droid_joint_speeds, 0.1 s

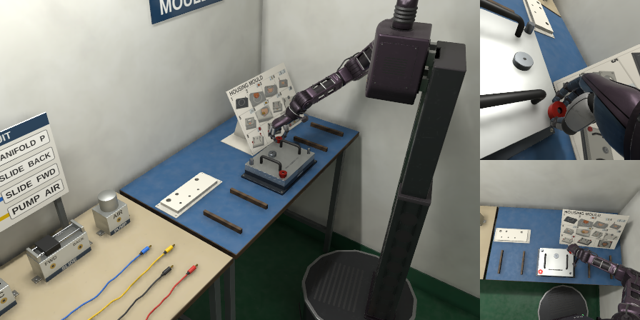R joints 29 40 -67 90 23 -38 35, 458 -118 76, 0 0 -100, 89 45 0, 21, tips 7 22 104, 21 53 104, 2 57 105, -8 36 47, -19 35 43. Torso joints 882. Base. Camera 2 1423 1070, 32 -76 -57, -92 -38 0

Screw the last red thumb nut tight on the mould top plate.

[-0.32, -0.19, 0.39, 0.14, -0.67, -0.53, 0.67, 0.94, 0.000, 0.000, 0.000, 0.000, 0.000, 0.000, 0.000, 0.000, 0.000, 0.000, 0.000, 0.000, 0.000, 0.000, 0.000, 0.000, 0.000, 0.000, 0.00]
